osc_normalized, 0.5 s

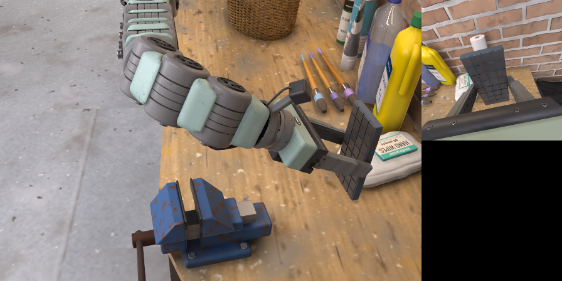R 829 11 239, 26 84 -47, 96 -30 0, 69. Base. Camera 1164 -440 711, -66 37 -66, 49 87 0

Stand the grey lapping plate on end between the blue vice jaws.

[0.000, 0.000, 0.000, 0.000, 0.000, 0.000, 0.01, -0.310, -0.585, -0.002]
